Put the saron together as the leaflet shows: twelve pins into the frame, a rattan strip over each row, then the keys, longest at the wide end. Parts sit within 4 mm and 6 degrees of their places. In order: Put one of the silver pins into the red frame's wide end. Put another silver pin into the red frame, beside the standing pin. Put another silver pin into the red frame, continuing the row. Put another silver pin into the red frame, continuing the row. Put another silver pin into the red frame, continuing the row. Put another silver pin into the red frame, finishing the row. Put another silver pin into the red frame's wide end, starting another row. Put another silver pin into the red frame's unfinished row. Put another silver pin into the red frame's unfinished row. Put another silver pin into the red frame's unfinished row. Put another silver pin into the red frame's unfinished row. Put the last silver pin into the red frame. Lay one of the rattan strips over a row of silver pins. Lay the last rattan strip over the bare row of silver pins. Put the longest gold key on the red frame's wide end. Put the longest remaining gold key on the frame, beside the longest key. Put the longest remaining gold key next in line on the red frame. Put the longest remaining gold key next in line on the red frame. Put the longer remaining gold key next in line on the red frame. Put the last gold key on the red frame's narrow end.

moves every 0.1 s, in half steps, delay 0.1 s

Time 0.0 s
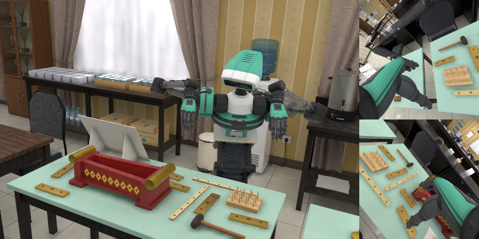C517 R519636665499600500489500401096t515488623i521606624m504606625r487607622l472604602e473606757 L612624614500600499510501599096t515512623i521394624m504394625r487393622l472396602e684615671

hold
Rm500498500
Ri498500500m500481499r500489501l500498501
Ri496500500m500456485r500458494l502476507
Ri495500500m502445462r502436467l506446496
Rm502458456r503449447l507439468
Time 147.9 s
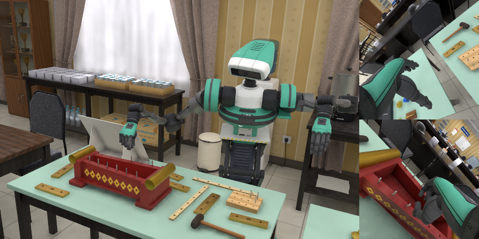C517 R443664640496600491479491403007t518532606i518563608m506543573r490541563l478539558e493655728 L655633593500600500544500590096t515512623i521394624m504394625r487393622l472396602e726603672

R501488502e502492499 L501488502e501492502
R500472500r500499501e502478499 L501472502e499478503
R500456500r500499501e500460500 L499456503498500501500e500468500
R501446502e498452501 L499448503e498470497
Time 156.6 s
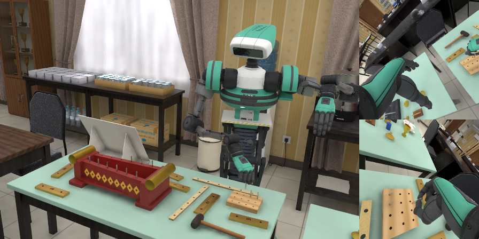C517 R581686600502600495547495412000t518536606i519553607m506545565r490542557l478541552e523645694 L655610593500600500544500590096t515512623i521394624m504394625r487393622l472396602e724587670

R398464529503506501500
R399464528501506502500
R399464528501506502500
R399464528502508499500
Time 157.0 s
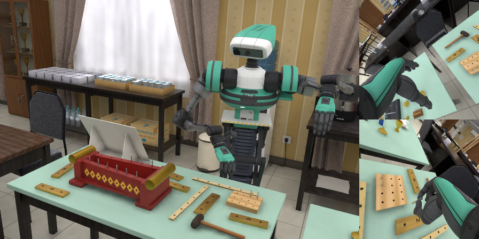C517 R559678606502600495543495410000t518536606i519553607m506545565r490542557l478541552e508641704 L655609593500600500544500590096t515512623i521394624m504394625r487393622l472396602e724587670

R399464528502508499500
R399466528501506502500
R399466528501506502500
R399466528502506499500
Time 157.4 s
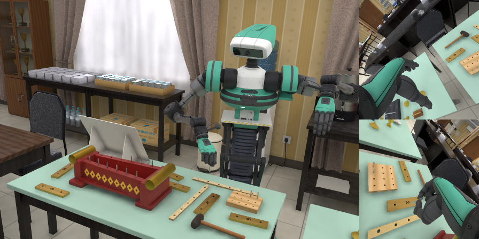C517 R538670612501600495538495408000t518536606i519553607m506545565r490542557l478541552e496632714 L655609593500600500544500590096t515512623i521394624m504394625r487393622l472396602e724587670

R398468529502506499500
R398474529503506501500
R397480528501508502500
R395484529500508500500
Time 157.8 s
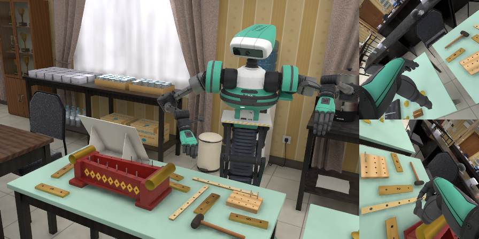C517 R516663619502600496533495406000t518536606i519553607m506545565r490542557l478541552e486620724 L655609593500600500544500590096t515512623i521394624m504394625r487393622l472396602e724587670

R393490530502506499500
R393494530503506501500e492468536
R393498530501508502500
R394500531501508502500
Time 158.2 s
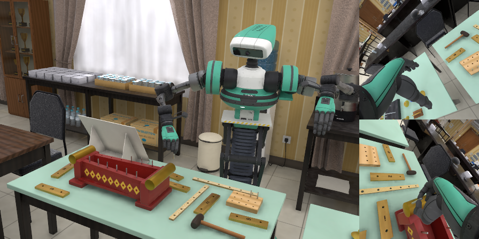C517 R494660625501600495529495404000t518536606i519553607m506545565r490542557l478541552e481609733 L655609593500600500544500590096t515512623i521394624m504394625r487393622l472396602e724587670

R393502530501506502500
R393502530501506502500
R393502530502506499500
R395500529502506499500
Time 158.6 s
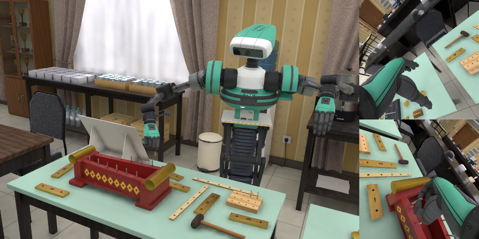C517 R471660631501600495524495403000t518536606i519553607m506545565r490542557l478541552e483610737 L655609593500600500544500590096t515512623i521394624m504394625r487393622l472396602e724587670

R395498529501506502500
R395500529501508502500
R395500529501508502500e488484477
R399502528501506502500
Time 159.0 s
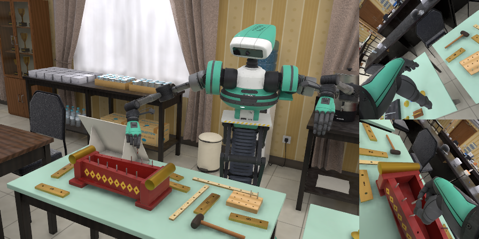C517 R449660638501600495519495402000t518536606i519553607m506545565r490542557l478541552e482610735 L655609593500600500544500590096t515512623i521394624m504394625r487393622l472396602e724587670

R415508523501504502500
R437518516501504502500
R465528508
R485532502
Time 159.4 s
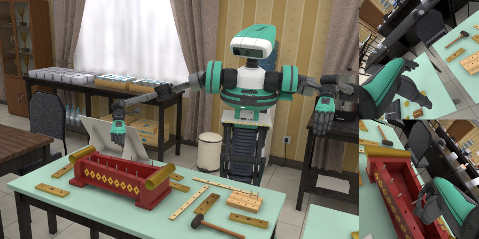C517 R430662643501600496515496401000t518536606i519553607m506545565r490542557l478541552e480608728 L655609593500600500544500590096t515512623i521394624m504394625r487393622l472396602e724587670

R496520500
hold
hold
hold
